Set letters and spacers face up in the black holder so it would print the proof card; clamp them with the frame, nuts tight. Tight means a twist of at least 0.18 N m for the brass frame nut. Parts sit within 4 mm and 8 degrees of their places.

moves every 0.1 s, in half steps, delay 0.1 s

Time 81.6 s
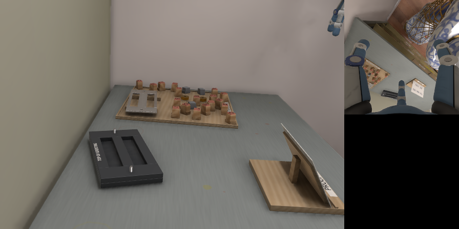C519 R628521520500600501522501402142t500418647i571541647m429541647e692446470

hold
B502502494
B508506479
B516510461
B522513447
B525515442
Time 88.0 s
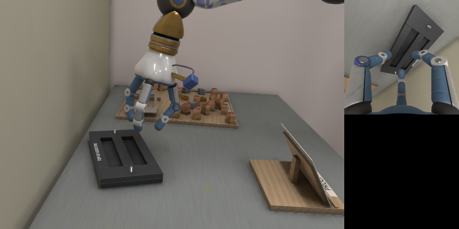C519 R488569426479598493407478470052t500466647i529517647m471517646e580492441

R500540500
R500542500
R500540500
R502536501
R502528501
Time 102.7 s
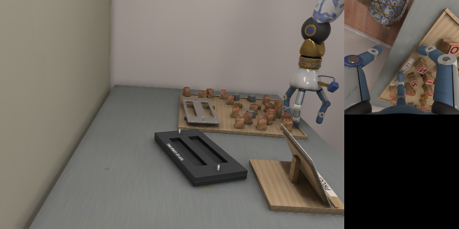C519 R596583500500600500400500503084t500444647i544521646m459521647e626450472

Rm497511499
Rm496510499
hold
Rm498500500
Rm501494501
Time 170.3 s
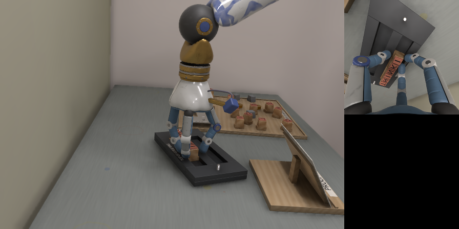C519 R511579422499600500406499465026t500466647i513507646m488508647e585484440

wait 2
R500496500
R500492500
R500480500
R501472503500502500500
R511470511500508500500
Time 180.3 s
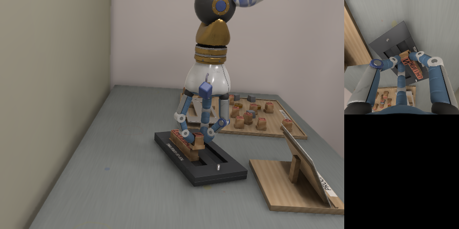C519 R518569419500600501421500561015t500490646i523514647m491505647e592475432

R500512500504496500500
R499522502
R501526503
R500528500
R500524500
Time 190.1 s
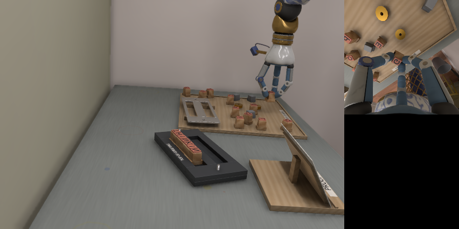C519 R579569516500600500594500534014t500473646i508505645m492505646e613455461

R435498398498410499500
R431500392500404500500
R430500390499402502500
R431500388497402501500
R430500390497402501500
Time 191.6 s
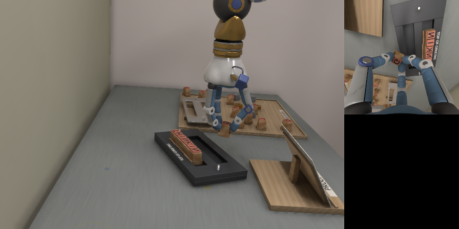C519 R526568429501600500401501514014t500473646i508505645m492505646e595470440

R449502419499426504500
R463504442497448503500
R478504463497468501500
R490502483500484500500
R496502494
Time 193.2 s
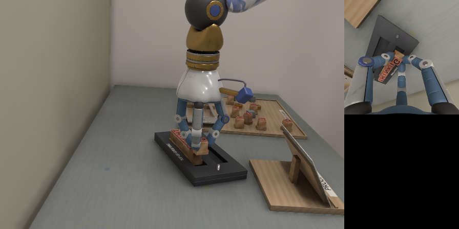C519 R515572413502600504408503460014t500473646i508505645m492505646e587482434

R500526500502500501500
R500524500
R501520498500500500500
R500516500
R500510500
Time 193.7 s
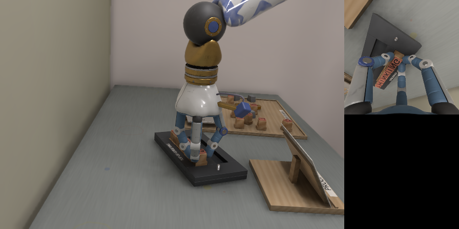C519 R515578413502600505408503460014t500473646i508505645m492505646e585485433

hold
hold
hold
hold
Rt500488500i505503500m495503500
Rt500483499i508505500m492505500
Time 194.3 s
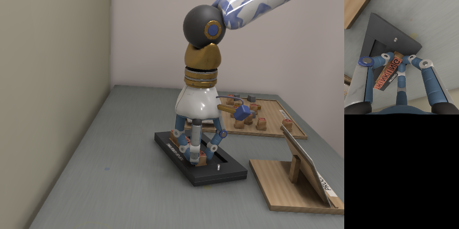C519 R515578412502600505408503460016t500471646i508505645m492505646e585485433

Rt500484498i508505499m492505499
Rt500494499i504502500m496502500
Rt500505501i499499501m501499501
Rt500508502i497498502
Rt500507501m503498501
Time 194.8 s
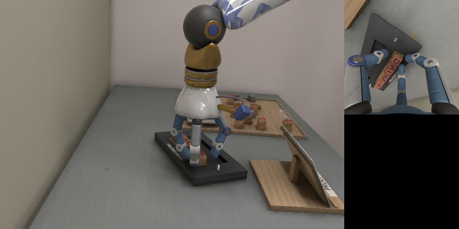C519 R515578412502600505408503460030t500462646i514508646m486508646e585485433

Rt500504500
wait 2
R500496500
R500492500
R500482500
R501474503
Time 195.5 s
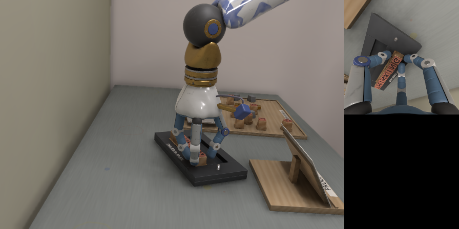C519 R515577412502600505408503460025t500466646i512507646m488507647e586484433

R507472514
R517476533
R530484564498502499500
R544492593
R555496611498504499500
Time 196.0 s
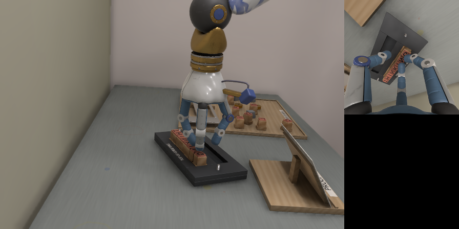C519 R519572422501600504408503461025t500466646i512507646m488507647e591474441

R558498618
R559498621500504500500
R559498621499504502500
R560498619498504499500
R560500619
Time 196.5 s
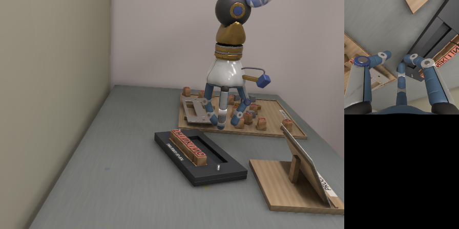C519 R534571453500600503407501463025t500466646i512507646m488507647e602462456

R559500621498502499500
R558500618498504499500
R558498618500504500500
R555500615500504500500
R551502603
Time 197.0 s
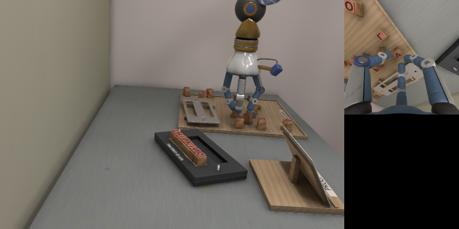C519 R550571485500600501406500466025t500466646i512507646m488507647e611457469

R544504589498502499500
R529504561
R518506540
R510504519
hold
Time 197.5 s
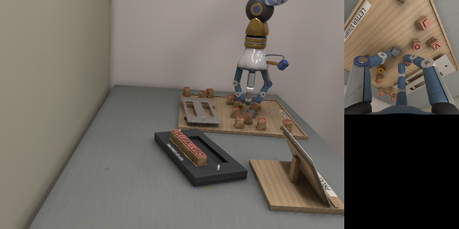C519 R558573503500600500406500467025t500466646i512507646m488507647e614458476

R500500500
hold
hold
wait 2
R500504500
R500508500
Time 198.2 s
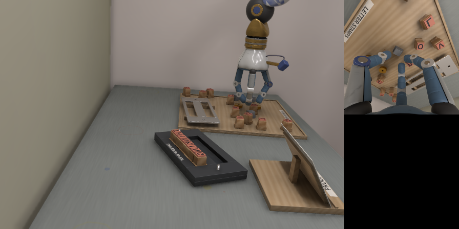C519 R558573503500600500406500467025t500466646i512507646m488507647e614458476

R501518498
R501526498
R500530500
R500528500
R500520500
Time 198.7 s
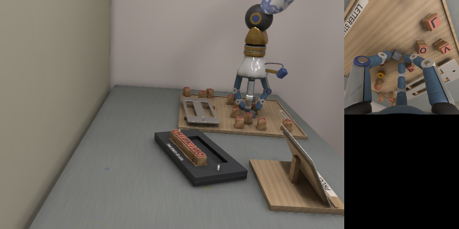C519 R558580503501600500406501467025t500466646i512507646m488507647e611461477

R500510500
hold
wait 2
R500500500t500508500i496498500m503498500
hold
Ri497498500
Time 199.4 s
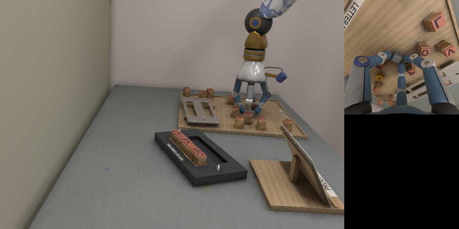C519 R558581503500600500406500467021t500469646i511506647m489506647e610461478

hold
Rt500504500i498498500m502499500
Rt500505499i497497499m503498499
Rt500506499i496496499m504497498
Rt500507498i496495498m505497497
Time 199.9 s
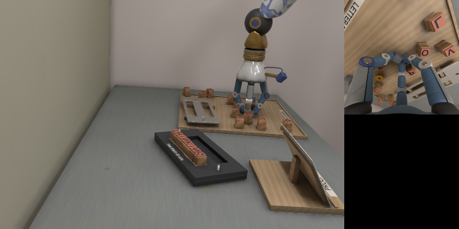C519 R558581503500600500406500467016t500473647i509506647m491506647e610461478

Ri496495497m505496497
Rt500508497i496495496
hold
hold
R500494500
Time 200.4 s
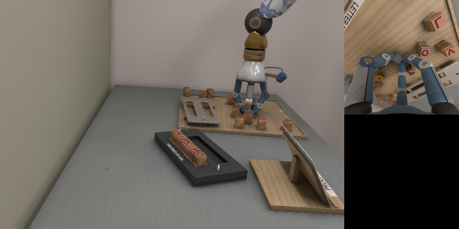C519 R558581503500600500406500467015t500474647i509506647m492506647e610461478

R500486500
R500470500
R499458497
R490454487
R479460472
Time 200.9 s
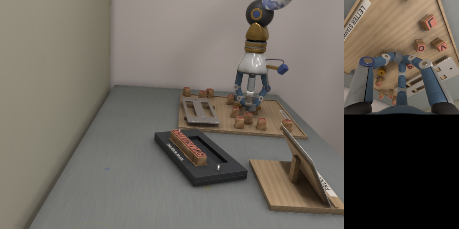C519 R558573502500600500406500467015t500474647i509506647m492506647e614458475

R457476446500498500500
R437490421
R422498404500498500500
R418500398
R417500395500496500500
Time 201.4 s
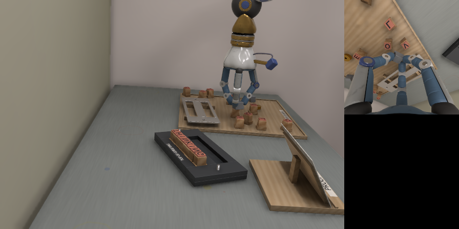C519 R541570481501600500406501466015t500474647i509506647m492506647e606460467

R419500396
R419500396499498502500
R422500399499498502500
R428502411
R438502423499498502500
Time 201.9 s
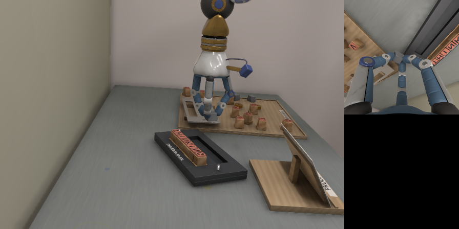C519 R521570455501600500407501464015t500474647i509506647m492506647e593471456

R457502446499498502500
R475502466
R488502487
R495502496
hold
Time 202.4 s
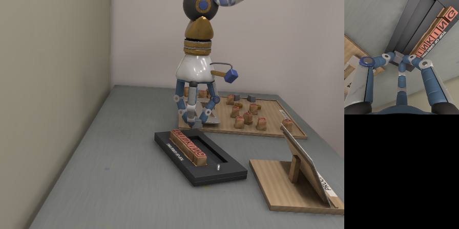C519 R514570446500600500407500463015t500474647i509506647m492506647e589476452

hold
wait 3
R500498500501502498500
R499500502500504494500
R499506502500504494500
R499512502500504494500
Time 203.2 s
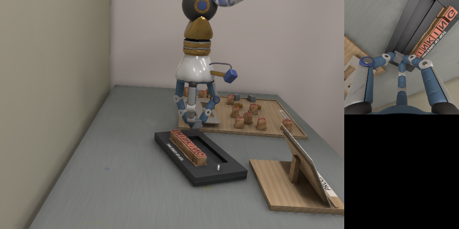C519 R514571446503600500407503465015t500474647i509506647m492506647e587478452

R499518502
R499524502
R500526500
R500524500
R499518502
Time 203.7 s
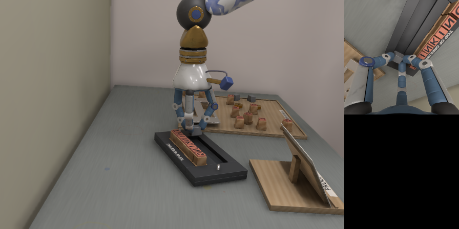C519 R514576446505600500406505466015t500474647i509506647m492506647e585481451

R500512504
R500506504
R499502504
hold
R499500502
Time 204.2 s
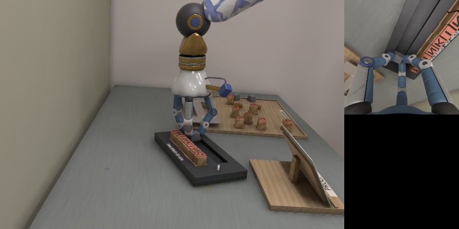C519 R514579447505600500406505466015t500474647i509506647m492506647e585482452

hold
hold
Rt500485499i503502500m497502500
Ri504503500m495502500
Rt500485498i505504500m494503500
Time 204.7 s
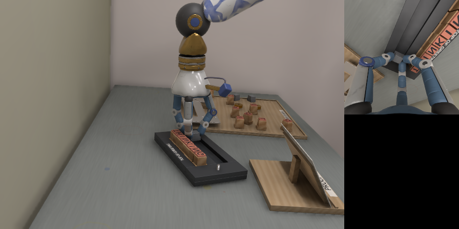C519 R514579447505600500406505466019t500468646i510506646m492506646e585482452

Rt500495499i502501500m497501500
Rt500504501i500499500m500499500
Rt500507501i498499500
Rt500506501
hold
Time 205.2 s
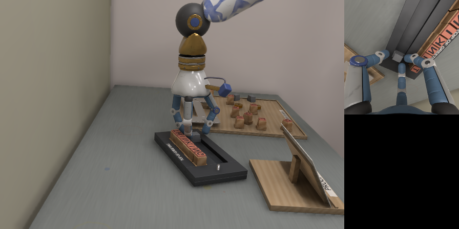C519 R514579448505600500406505466027t500464646i512507647m488507647e585482452

hold
hold
R500496500
R500490500
R500480500
R504470501500502500500
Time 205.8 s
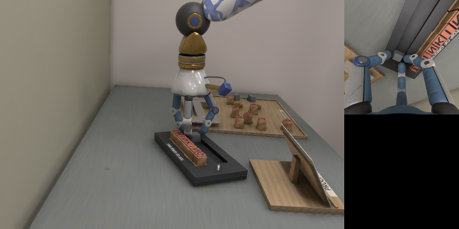C519 R514577447505600500406505466025t500466646i512507647m489507647e585482452

R516470509500510500500
R536474519502520501500
R567484536502540501500
R596492552502558501500
R613496563504568501500
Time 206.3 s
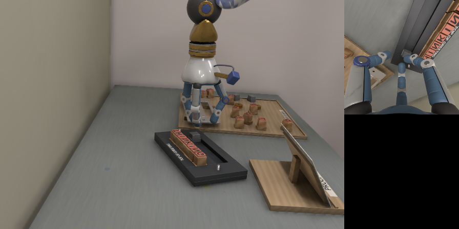C519 R524572453504600500401504487025t500466646i511507647m489507647e595469454

R619498563504572501500
R621498564502574501500
R620498566502572501500
R620500566502572501500
R617500562502572501500
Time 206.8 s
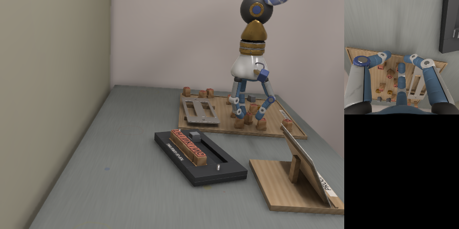C519 R555571470501600500413501550025t500466646i511507647m489507647e615453456

R607500556500566500500
R591502548500554500500
R566504535501540498500
R540506523501524498500
R519506512501512498500
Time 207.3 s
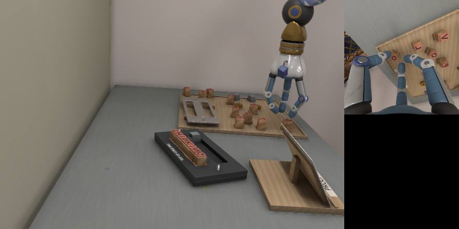C519 R578572483500600500447500585025t500466646i511507647m489507647e625448458

hold
hold
hold
R499500502500500500500
hold
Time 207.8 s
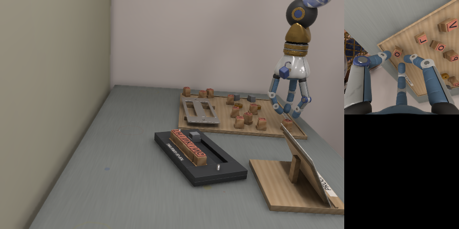C519 R580573484500600500450500587025t500466646i511507647m489507647e625448458

R500500500
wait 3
R500502500
R501506498
R501516496
R501524496500498500500
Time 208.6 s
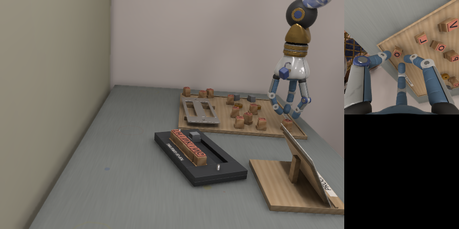C519 R580574483500600500450500587025t500466646i511507647m489507647e624449458

R500526500
R500524500
R500516500
R500508500
hold
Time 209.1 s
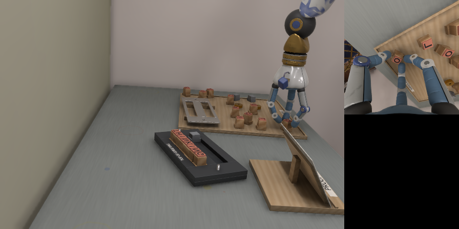C519 R580580483500600500449500586025t500466646i511507647m489507647e620451459

hold
R500500500
hold
Rt500508500i497498500m503498500
hold
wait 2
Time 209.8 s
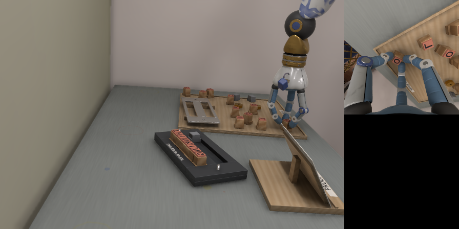C519 R580580483500600500449500586017t500472647i509506647m491506647e620451459

Rt500504500i498498500m501498500
Rt500505500i498497499m502498499
Rt500506499i497496499m502497499
Rt500507498i497495498m503496498
Rt500507497
Ri497494497m503495498
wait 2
R500494500
R500486500
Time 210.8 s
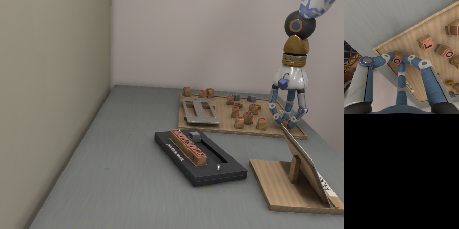C519 R580579483500600500449500586015t500473647i508505647m492505647e620450459

R500468500
R496454499500498500500
R485454490500490500500
R466462478500478500500
R434478460500458500500
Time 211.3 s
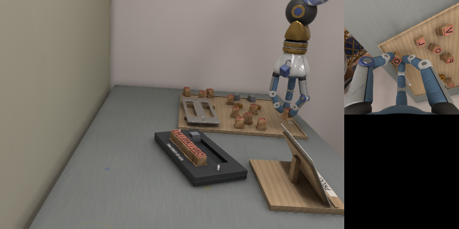C519 R577570481500600500443500582015t500473647i508505647m492505647e626447457

R407492443500442500500
R390500432500432500500
R386500426499428502500
R386500426497426501500
R385500428497424501500
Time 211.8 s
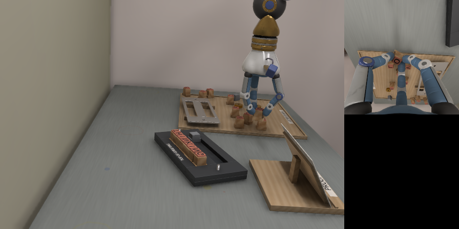C519 R549568463501600500406500535015t500473647i508505647m492505647e611455453

R385502428499426502500
R388502429499428502500
R399502435499434502500
R412502445499442504500
R436502461499458504500
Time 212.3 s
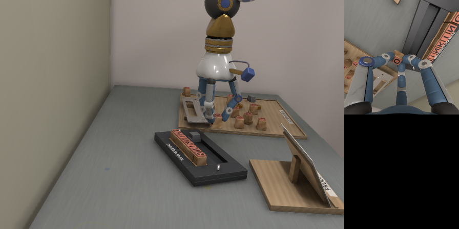C519 R522569445501600500403501474015t500473647i508505647m492505647e594470450

R460504477499474502500
R478502489499488502500
hold
R500500500
hold
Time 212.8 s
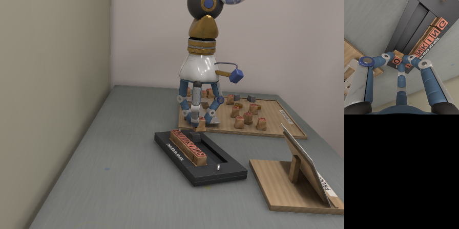C519 R516569442500600500407500462015t500473647i508505647m492505647e590474450

R500500500
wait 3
R498502499501498498500
R497506501
R497514501501498498500
R500522500
